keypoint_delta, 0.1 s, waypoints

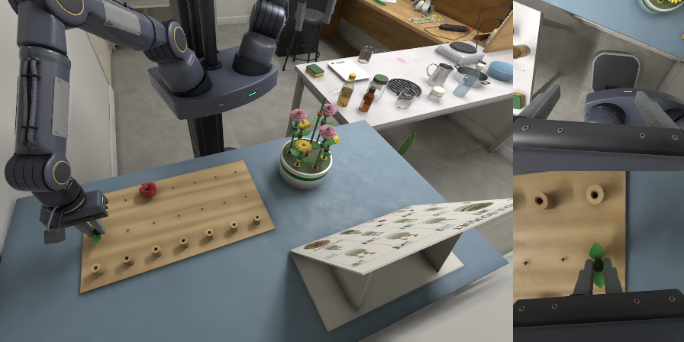R -362 583 281, 0 100 0, -94 0 -35, 14. L 191 281 839, 0 100 0, -81 0 -59, 110. Camera 632, 4 76 64, 100 -6 0

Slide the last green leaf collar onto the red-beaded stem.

R548454519484501496510500506 L500500500500500500500500500
